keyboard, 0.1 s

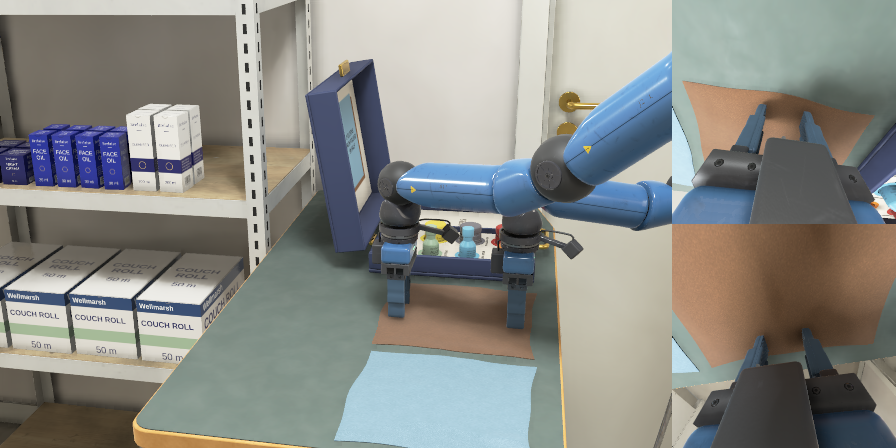R 298 644 1343, 0 100 0, 23 0 97, 51. L 99 644 1394, 0 100 0, 23 0 97, 50. Base. Camera 661, -1 33 94, 100 2 0

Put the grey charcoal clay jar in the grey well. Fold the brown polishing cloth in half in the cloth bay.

R> f1 L> f1
